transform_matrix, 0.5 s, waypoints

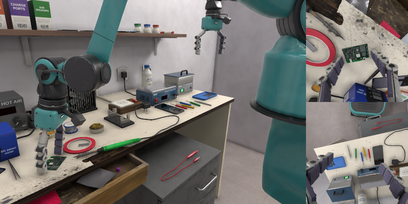R 574 -102 273, 0 0 -100, 14 99 0, 116. L 429 608 17, 9 15 -98, -86 51 0, 77. Camera -146 590 347, 84 -46 -31, -48 -88 1
right matrix: -0.991 0.136 -0.003 0.574 0.136 0.991 -0.001 -0.102 0.003 -0.001 -1.000 0.273; gripper: 0.116
left matrix: -0.500 -0.861 0.093 0.429 -0.847 0.509 0.152 0.608 -0.178 -0.003 -0.984 0.017; gripper: 0.077

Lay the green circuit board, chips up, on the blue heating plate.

left matrix: -0.501 -0.861 0.093 0.429 -0.847 0.509 0.151 0.608 -0.177 -0.003 -0.984 0.016; gripper: 0.060
